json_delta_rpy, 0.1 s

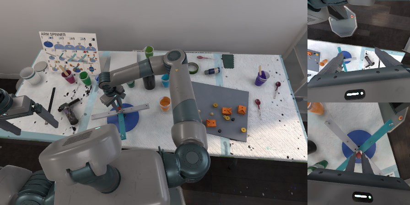R 534 33 134, 0 0 -100, -62 78 0, 21. L 303 277 484, 0 0 -100, 0 100 0, 128. Base. Camera -55 -139 1098, 51 -3 -86, -18 -98 -7

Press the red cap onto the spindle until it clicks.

{"right": {"position": {"x": 0.1, "y": 0.0, "z": -0.6}, "grip": 0.00}}
